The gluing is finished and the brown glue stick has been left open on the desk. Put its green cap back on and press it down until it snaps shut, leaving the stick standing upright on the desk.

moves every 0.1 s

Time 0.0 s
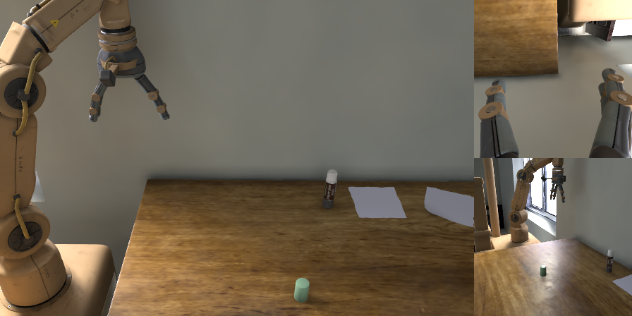C534 R451598426500600500400500500106t500437622i510562623m490562623e420570394

R501500501
R503502499500503501500t500506500i500494500m500494500
R506504496501507503500t500512500i500489500m500489500
R509506493502511505500t500511500i500489500m500489500
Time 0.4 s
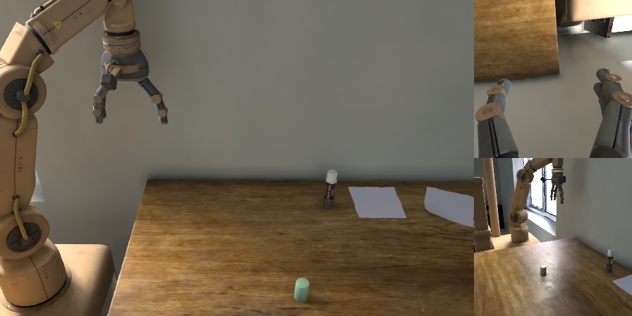C534 R453599425497600502400497508094t500445623i510554624m490554624e421570394

R511508491502515507500t500509499i500490499m500490499
R512508490503517508500t500507499i500490499m500490499
R512509490503517507500t500506500i500489500m500489500
R511509490503517507500t500506500i500488500m500488500
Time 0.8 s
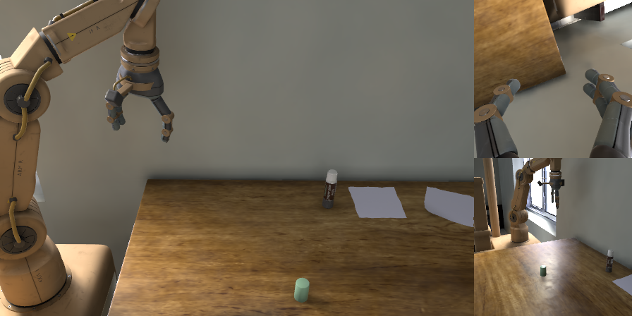C534 R458603420486599509407484532073t500454622i510542623m490542623e423570392

R511508490503516507500t500506500i500488500m500488500
R511508490503516507500t500507500i500495500m500495500
R511509490503517507500t500508500i500496500m500496500
R511509490504517507500t500509500
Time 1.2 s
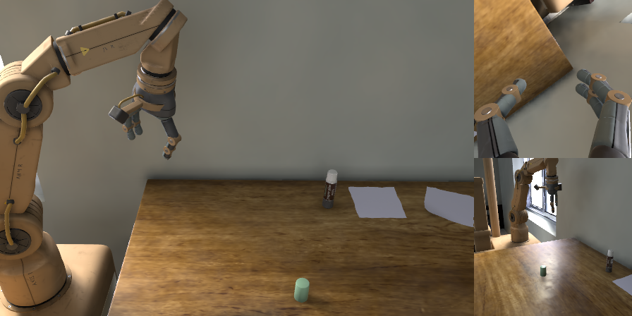C534 R462607415479596519421472554057t500462622i510533623m490533623e426571390

R511508491504516507500t500501500i500495500m500495500
R511508491504516507500t500514498i500485498m500485498
R511508491505517507500t500501500i500499500m500499500
R510508490505516507500t500501500i500503500m500503500
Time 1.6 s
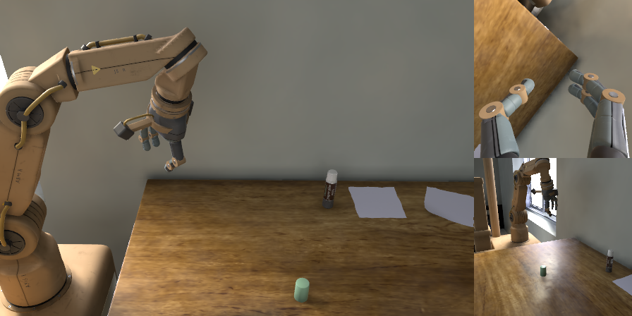C534 R467610411474591533441458569042t500469622i510526623m490526623e430571387

R510508491505516507500
R510508491505516507500
R510508491505516507500
R510508491505516508500
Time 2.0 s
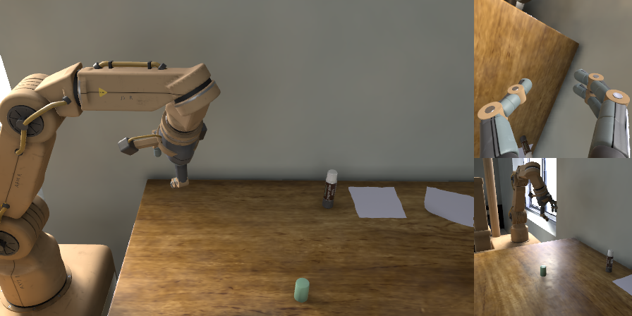C534 R471614406474584547465446577049t500468622i510531623m490531623e433572383

R510508491505516508500
R510509491506516507500
R510509491506516507500
R509508491506516507500
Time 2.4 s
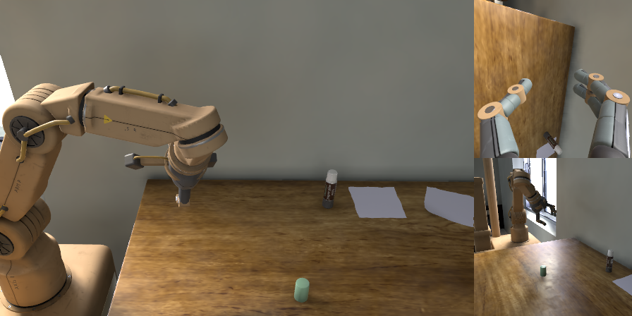C534 R475617403477577559488437577049t500467622i510531623m490531623e436574379

R509508492506515507500
R509508492507515507500
R510508491507515508500
R509508491507515508500
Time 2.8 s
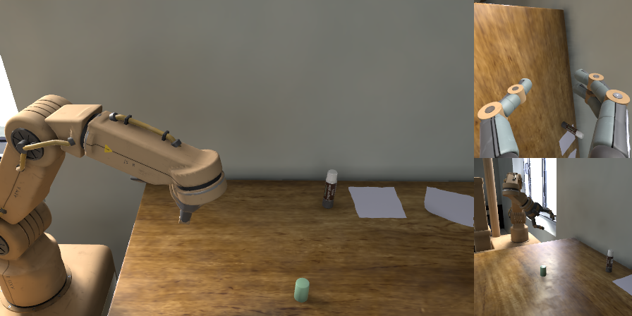C534 R480621398485566574516428568049t500467622i510531623m490531623e438576374

R509508492507516507500
R509508492507515507500
R509508492508515508500
R509508492508515508500
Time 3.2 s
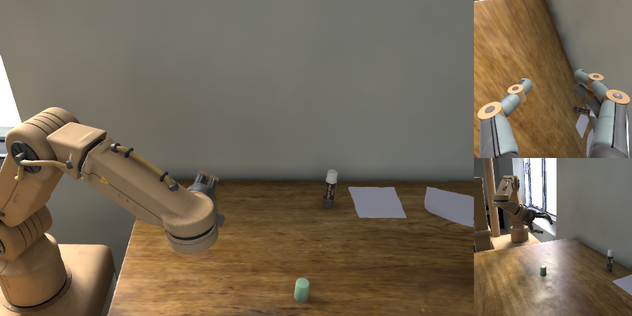C534 R484624394496555584540424551049t500467622i510531623m490531623e440578370

R509508491507515508500
R509509492508515508500
R509508492508514508500
R510508492508514508500
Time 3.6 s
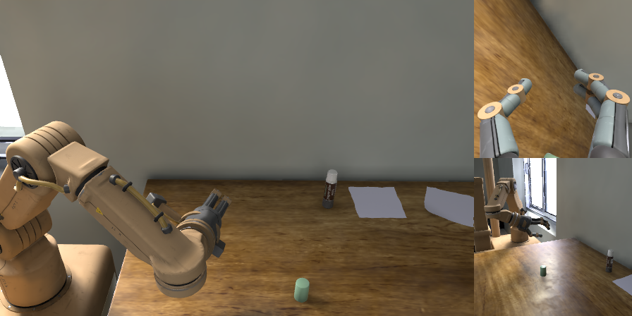C534 R488627390510544589559425531049t500467622i510531623m490531623e441580365

R510508492508515508500
R509508493508515508500
R509508493508515508500
R509509492508514508500
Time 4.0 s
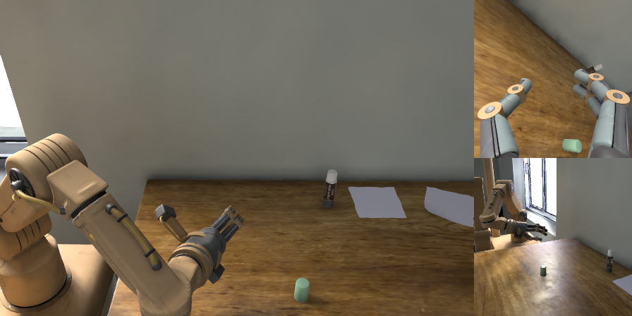C534 R492630387523535591571430509049t500467622i510531623m490531623e442583362

R509509492508514508500
R510508492508514509500
R510508493508514509500
R510508493508515509500
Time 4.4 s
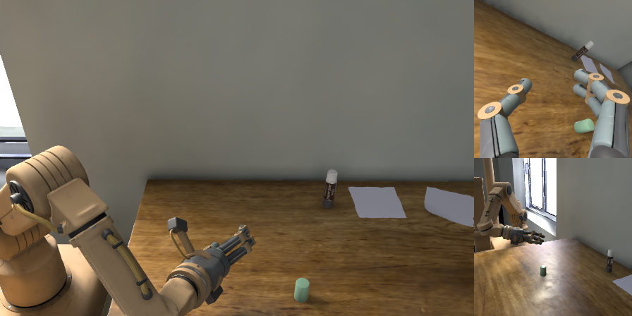C534 R497635382541526587579442481049t500467622i510531623m490531623e442585358

R510508492508515509500
R510509493508514508500
R511509493508514508500
R511509492508514509500
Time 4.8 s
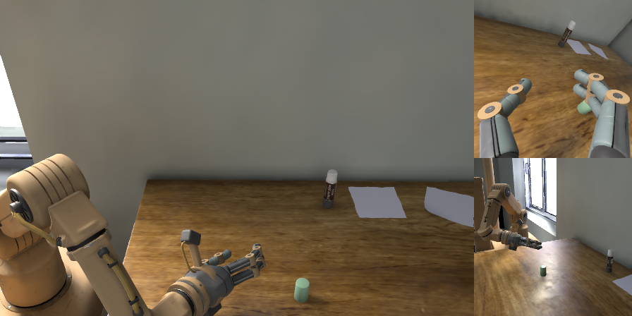C534 R502638378556522580579457457049t500467622i510531623m490531623e443587356

R511509492508514509500
R511508493508515509500
R511508493508515510500
R512508493508514510500
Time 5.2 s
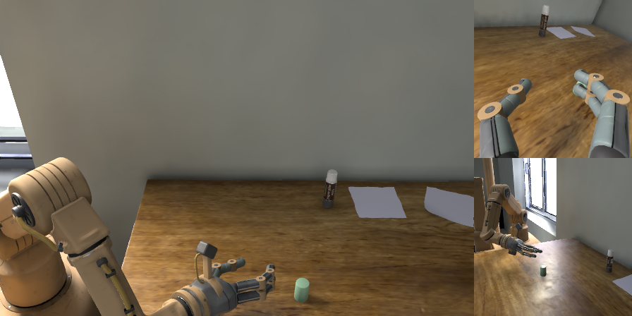C534 R508642374569521569572476435049t500467622i510531623m490531623e443588356

R512509493508514509500
R512509494508515509500
R512509494507515509500
R510507495506513508500
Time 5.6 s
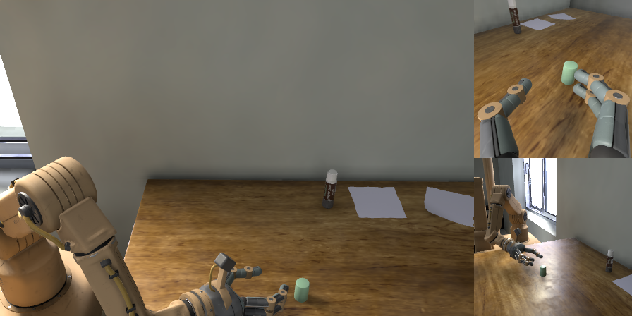C534 R513646370580524555558494419049t500467622i510531623m490531623e445588357

R508505496505510507500
R505503498503506504500
R502501500
hold
R500500501500500500500
Rt500501500
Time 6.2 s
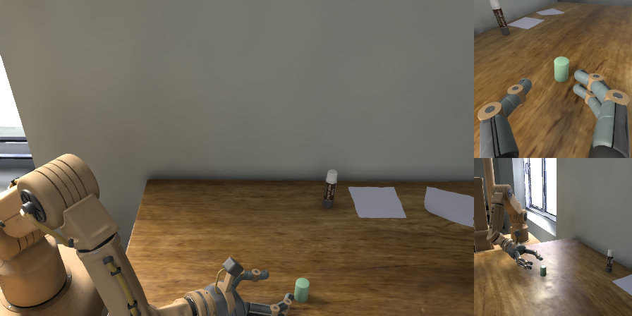C534 R515647369583526550552500415049t500467622i510531623m490531623e445588358

R508502503t500505500i500495500m500495500
R519506505
R523507505t500505500
R521506505t500505500i500495500m500495500
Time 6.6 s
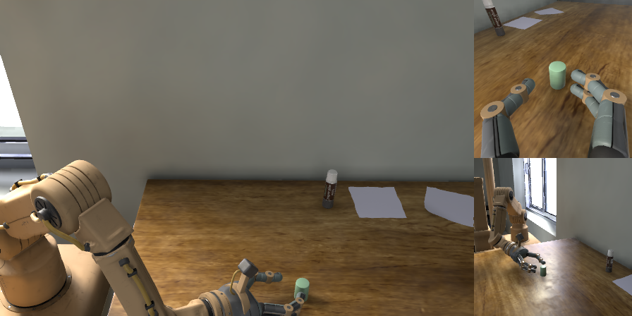C534 R521649370582526551552500415041t500472622i510527623m490527623e449591359

R515505505t500505500i500495500m500495500
R509503505t500505500
R504501504t500505500i500495500m500495500
Rt500505500i500495500m500496500
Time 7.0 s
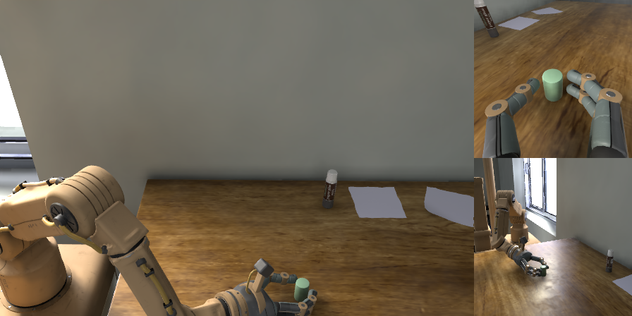C534 R526651372582526551552500415031t500477622i510523623m490523623e452594360

Rt500505500m500496500
Rt500505500i500496500m500496500
Rt500505500i500496500m500496500
Rt500505500i500496500m500496500
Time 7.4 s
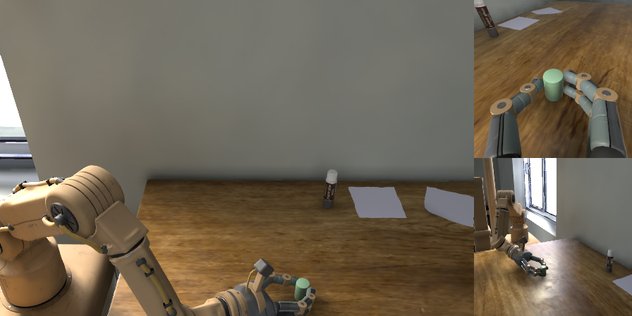C534 R526651372583526550552500415021t500483623i510518623m490518623e452594360

Rt500502499i500499500m500499500
Rt500505498i500497499m500497499
hold
Rt500506498i500496499m500496499
